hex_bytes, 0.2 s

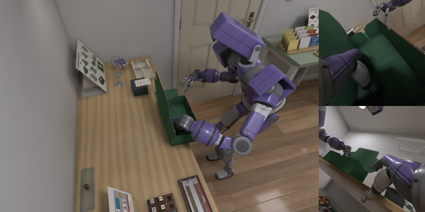R 169 993 1167, -55 42 -72, -24 -91 -34, 90, tips 15 -6 125, 21 99 126, 4 99 125, -12 99 122. L 96 1003 776, -1 100 0, 35 1 -94, 66, tips 16 -5 124, 21 -86 126, 5 -86 125, -13 -88 122. Base. Camera 1820, -2 71 70, 100 2 0

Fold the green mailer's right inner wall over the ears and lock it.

7CA6C584873D67E8951008008008008008008008008008008008008008008008008008008005767F67F4806800800800800800800800800800800800800
